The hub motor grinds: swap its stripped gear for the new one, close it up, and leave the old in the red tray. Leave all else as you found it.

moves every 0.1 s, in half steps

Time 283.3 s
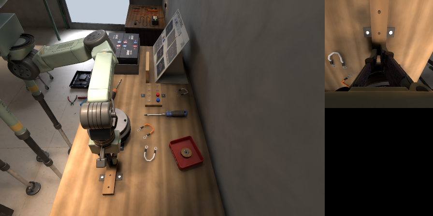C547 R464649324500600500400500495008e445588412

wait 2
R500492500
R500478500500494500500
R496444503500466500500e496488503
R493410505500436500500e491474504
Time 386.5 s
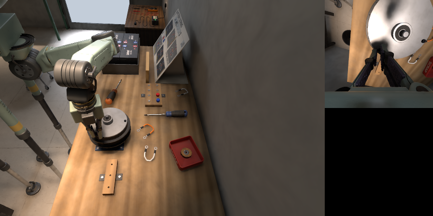C547 R450629340500600500596500528008e446593427

R498500500498528500500
hold
hold
R500500500502500500540
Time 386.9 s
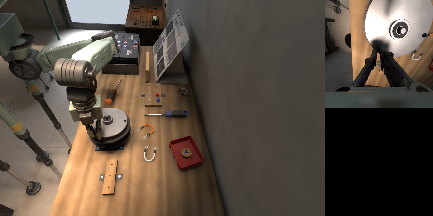C547 R450629340500600499597500523008e447593427

R500500500500500500540
R500500500500500500540
R500502500500498500540
hold
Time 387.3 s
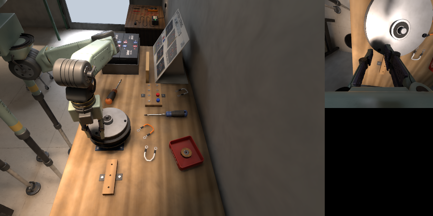C547 R450629340500600500597500524035e446593427

R502504500500500500500
hold
hold
R500498500
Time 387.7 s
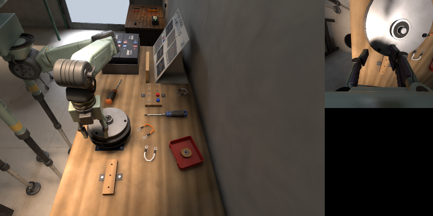C547 R450629340500600500597500523055e447593427

R500486500
R500470502
R499450506500498500500
R499440516500492500500
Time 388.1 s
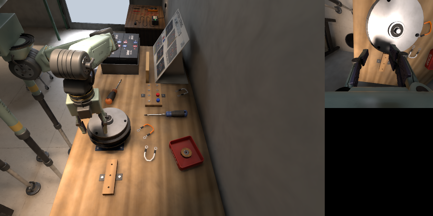C547 R450621341500600500597500525055e446590426

R498452543498472498500
R496468568496448499500
R494486580493432497500
R493498576493428497500e467480591
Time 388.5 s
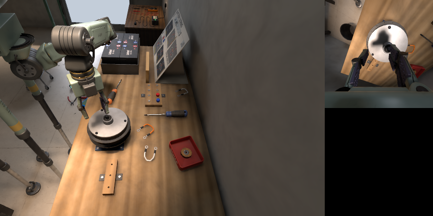C547 R449616355503600496580500560055e442585440

R495502572495428497500
R494504570497426496500
R495506566497424494500
R495508564497424494500
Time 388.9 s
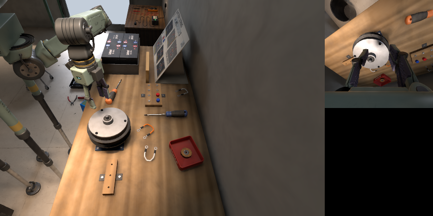C547 R448617370509600496536500593055e433581457

R495512562499428494500
R495516562501426494500
R496522558501426494500e472500539
R497524553501426494500e477504532
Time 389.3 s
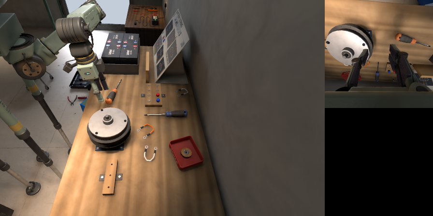C547 R447621382515599502482500598055e425578468

R497528553501426494500
R496532556503424495500e474494527
R495534554505426495500e488508522
R498538555505424495500e483502519
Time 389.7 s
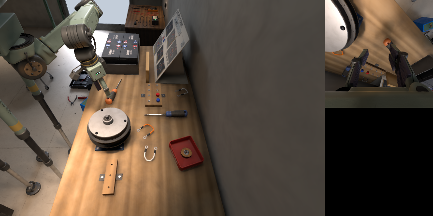C547 R446628394514598513432500574055e420578474

R498540557505426495500e473490521
R497540562506428497500e484512523
R496540556506438497500e492524524
R498536547506450499500e489514520
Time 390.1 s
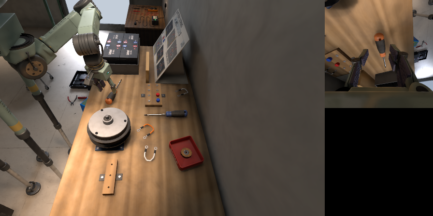C547 R446637407508597523405500533055e416580479

R498524537504466499500
R499516527502478500500
R498510513502490500500
hold
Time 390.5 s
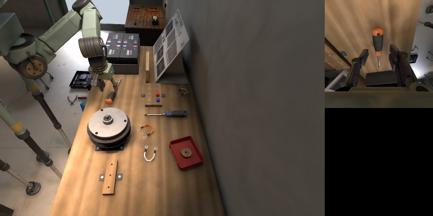C547 R445640411505597525402500519055e414580482

R500500500
hold
hold
hold
R504512501500498500500
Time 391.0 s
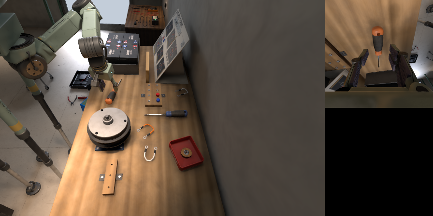C547 R446640411505597525402500519055e414580481

R507526503500496500500
R505540503500496500500
R502544502
R500538500500498500500
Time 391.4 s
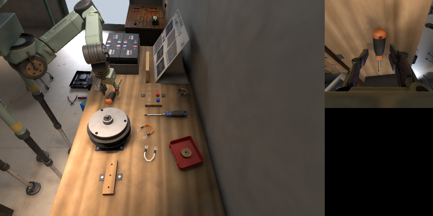C547 R447647412504597526401500517055e415583482

R500526500
R500516500
R500510500
hold
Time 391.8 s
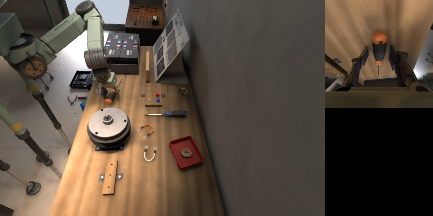C547 R447651412504597526401500516055e416584482

hold
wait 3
R500500500500500500460
R500500500500500500460
R500500500500500500460
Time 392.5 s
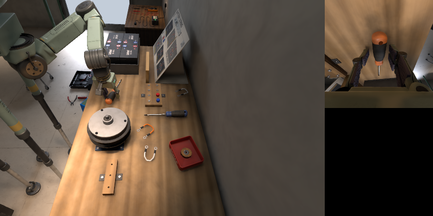C547 R447652412504597526401500516048e416585482

R500500500500500500460
R500500500500500500460
R500500500500500500464
hold
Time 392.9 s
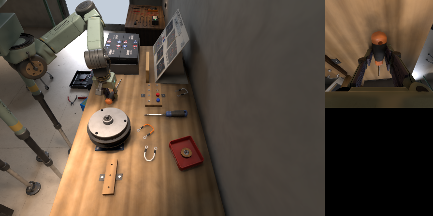C547 R447652412504597526401500516033e416585482

hold
hold
hold
R500488500
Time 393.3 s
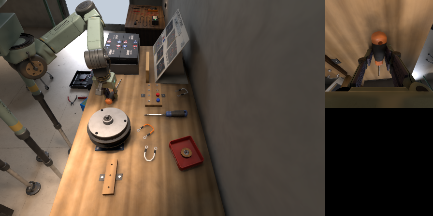C547 R447651412504597526401500516033e416585482

R500472500
R500450500
R503432495498498500500
R517414479490492502500
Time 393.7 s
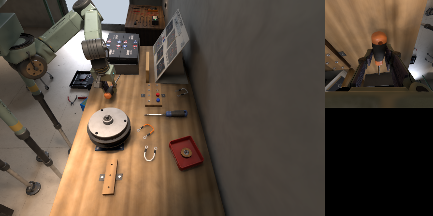C547 R447639411504597524401500515032e414581482

R533406460480482502500
R549414443472476501500
R559420431465472500500
R562424428461468499500
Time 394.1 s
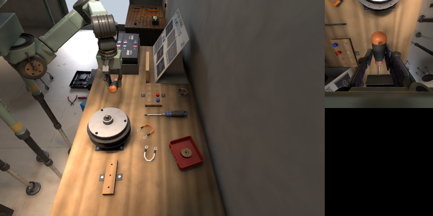C547 R458621398500600502400500496032e417577477

R559426435459466495500
R555430445458464491500e522530496
R553432454459464489500e517536505
R546436463459464487500
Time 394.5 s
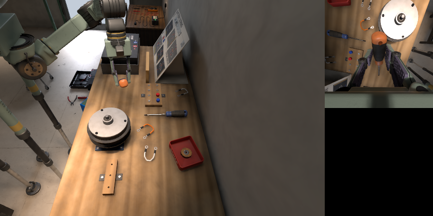C547 R469606387508596473405500470032e421581475

R537438467459464485500
R529442470460464483500
R524446473464466480500
R516450475465464476500
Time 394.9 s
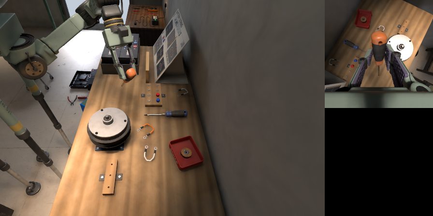C547 R475593380530583453416500446032e417582479

R507452472465464474500
R498458468466466471500e468498526
R494462465470466471500e484504515
R488464455472466470500e496494501
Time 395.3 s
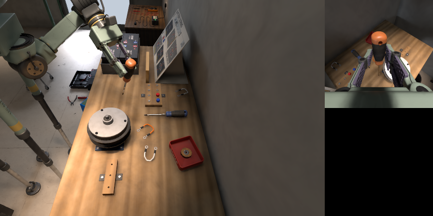C547 R475584373559561447433501426032e411582484

R482466444472464468500e513488481
R481472436478468469500e538488461
R482478434481472471500e557490441
R490490453486480480500e550498450
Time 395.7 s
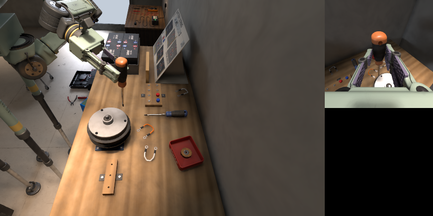C547 R471579360581538455451500413032e418579477

R493504475492490489500e533508470
R497516492497496494500e522518486
R496520499497498496500e517524495
R498520500500498498500e517526495
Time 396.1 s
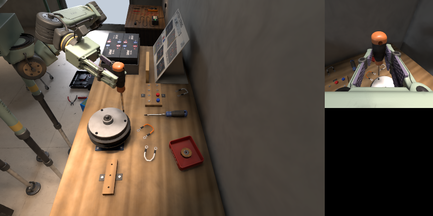C547 R470582358584533457454500411032e424582473

R500516500e517524495
R500510500
hold
hold
hold
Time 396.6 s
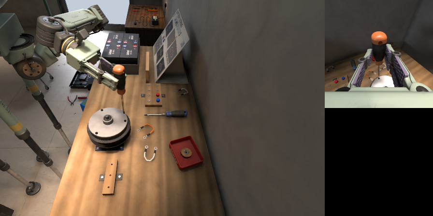C547 R470584358584533457455500411032e426585472

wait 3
R500502500
R500506500
R500510500
R500510500
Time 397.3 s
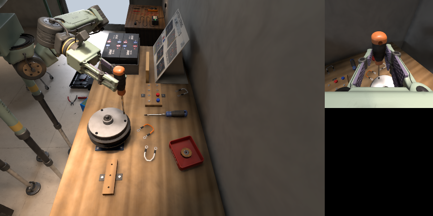C547 R470585358584533457455500411032e426586472

R500510500
R500510500
R500510500
R500510500500500502500
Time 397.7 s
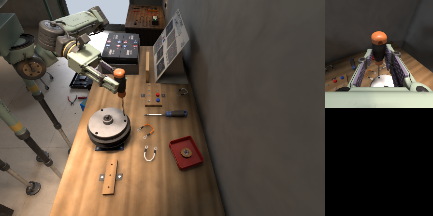C547 R470587358584533457455500411032e426587472

R500512500
R500512500
R500510500
R500510500
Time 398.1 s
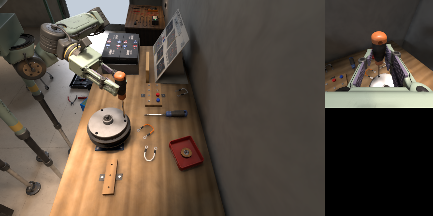C547 R470590358584534457455500411032e427588472

R500510500
R500510500
R500510500
R500512500
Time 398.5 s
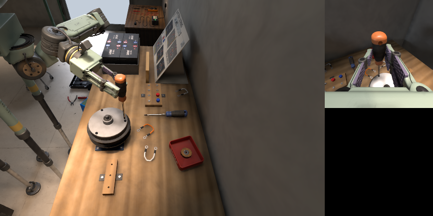C547 R470592358584534457455500411032e427589473

R500510500
R500510500
R500510500
R500512500
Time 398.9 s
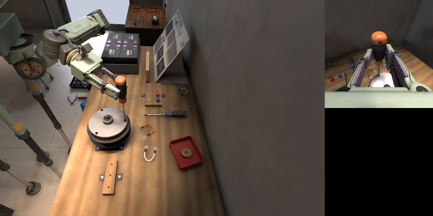C547 R470594358584533457455500411032e427590473

R500500500500500500500
R502500500500500502500
hold
hold
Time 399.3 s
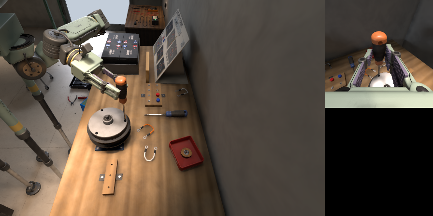C547 R470594358584533457455500411032e427590473

hold
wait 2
R498500500e485474505
Re467448508
Re457436510
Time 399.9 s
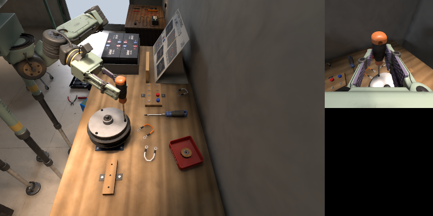C547 R470594358584533457455500411032e424585474

Re456436506
Re454436502
hold
Re486482499
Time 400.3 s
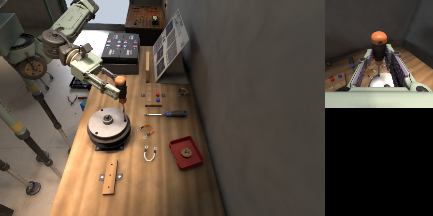C547 R470594358584533457455500411032e416573475

R500500500500500502500
hold
hold
R500502500500508502500
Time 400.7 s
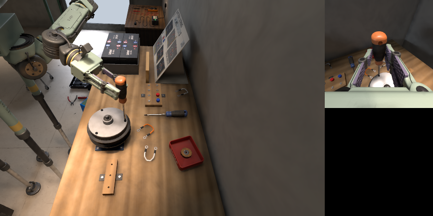C547 R470594358584533457455500411032e415572475

R502506502500524502500
R503508504500536502500
R503508504500540502500
R503508504500540502500
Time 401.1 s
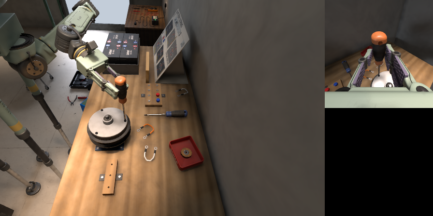C547 R471594359573533440436500423032e412583484

R503510504500540502500
R503508504500540502500
R504508501502538502500
R504508499502538502500
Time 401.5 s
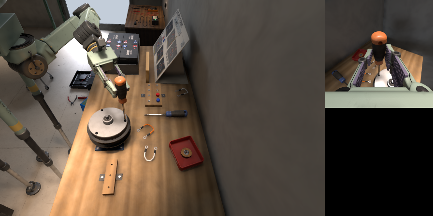C547 R471594359552533422417500444032e409591491

R507510503500540502500
R502510502500532500500
R502510500500518500500
R499510496
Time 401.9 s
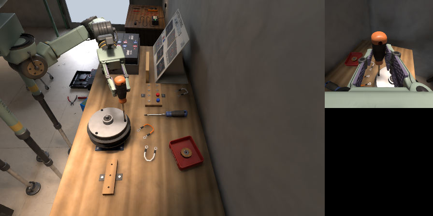C547 R472594360535533412407500463032e414605491

hold
hold
hold
Re484462503
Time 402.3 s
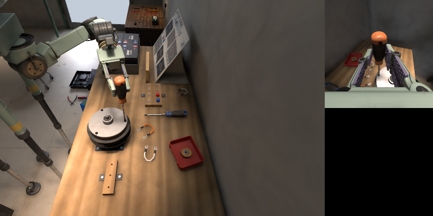C547 R472594360535533412407500463032e414605491

Re468430506
Re466424502
Re467424496
Re468430493
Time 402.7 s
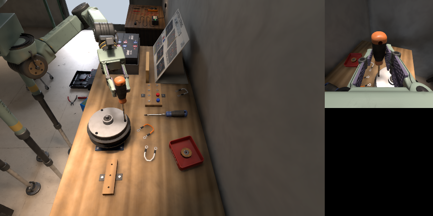C547 R472594359535532412407500463032e407590491

Re474438488
Re476444488
Re482458489
hold
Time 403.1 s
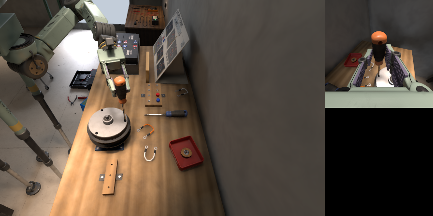C547 R472594359535532412407500463032e402579490

hold
hold
R500510500504506501500
R500510500504516501500
